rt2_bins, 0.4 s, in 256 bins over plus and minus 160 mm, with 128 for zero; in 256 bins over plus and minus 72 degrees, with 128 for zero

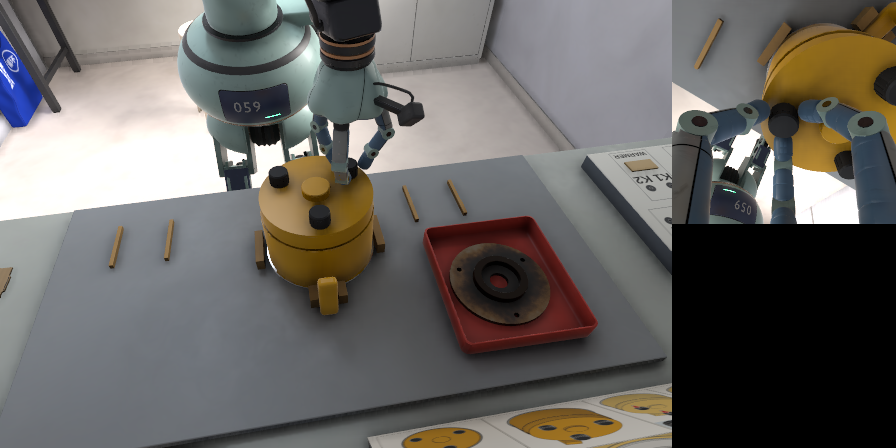R 443 132 145, 0 0 -100, 15 -99 0, 29, tips 0 -22 146, 19 12 146, -20 10 147. Base. Camera 881 52 518, -66 9 -74, 16 99 -2

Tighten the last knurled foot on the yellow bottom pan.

0 128 128 128 128 128 213 200 128 127 128 128 128 128 128 128 128 128 128 128
